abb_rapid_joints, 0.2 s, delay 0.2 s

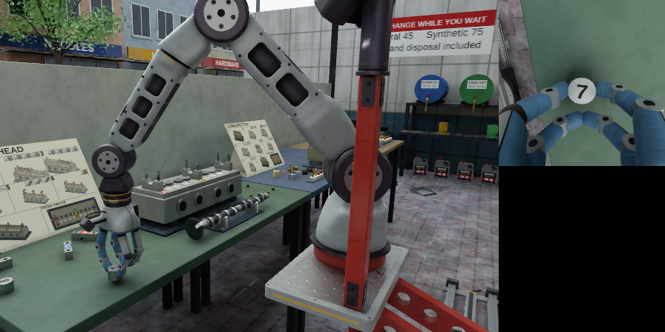R joints -32 37 110 0 33 32, 736 277 38, 0 0 -100, 100 0 0, 26, tips 18 -20 147, 18 21 147, -18 6 141, -18 -5 141. Torso joints 391. Base. Camera 63 796 441, 52 -83 -20, -85 -53 2
MoveAbsJ [-31.8,37.4,109.9,-0.2,32.8,32.0], vmax, fine, tool0;
g_MoveTo 25.6;
Set_thumb [18.5,-20.4,146.5];
Set_index [18.4,21.2,146.6];
Set_middle [-18.4,6.5,141.3];
Set_ring [-18.4,-5.0,141.3];
Set_torso [391.4];
Set_base [0.0,0.0,0.0];

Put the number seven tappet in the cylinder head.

MoveAbsJ [-22.0,31.5,111.9,-0.2,36.6,22.3], vmax, fine, tool0;
g_MoveTo 10.9;
Set_thumb [18.5,-4.4,140.6];
Set_index [18.4,-0.3,138.7];
Set_middle [-18.4,1.0,139.7];
Set_ring [-18.4,0.3,139.6];
Set_base [0.0,0.2,0.0];
